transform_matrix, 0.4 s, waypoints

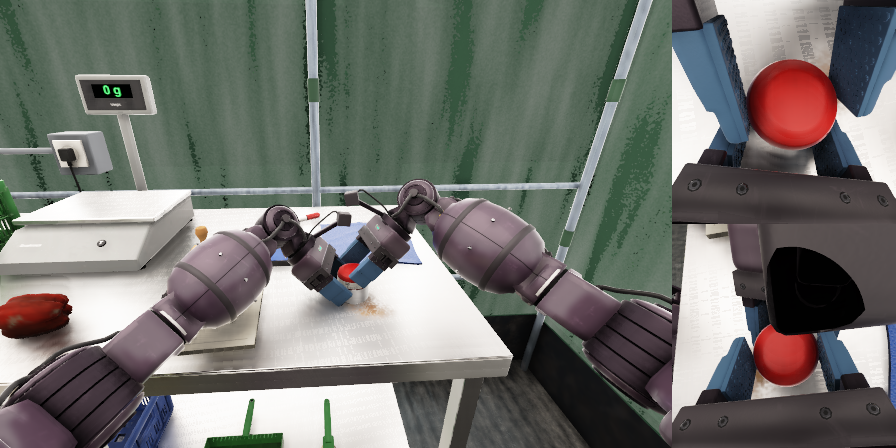R 788 -74 63, -11 69 -72, 99 15 0, 60. L 791 -51 22, -13 -72 -69, -98 18 0, 61. Camera 294 -6 365, 92 -6 -39, -6 -100 0
right matrix: -0.106 0.989 -0.106 0.788 0.709 0.150 0.689 -0.074 0.697 -0.002 -0.717 0.063; gripper: 0.060
left matrix: -0.127 -0.983 -0.131 0.791 -0.674 0.183 -0.716 -0.051 0.728 -0.003 -0.685 0.022; gripper: 0.061

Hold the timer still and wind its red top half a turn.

right matrix: 0.111 0.988 0.105 0.787 0.708 -0.153 0.689 -0.074 0.697 -0.002 -0.717 0.062; gripper: 0.052
left matrix: -0.123 -0.984 -0.125 0.791 -0.674 0.175 -0.718 -0.051 0.729 -0.004 -0.685 0.021; gripper: 0.056
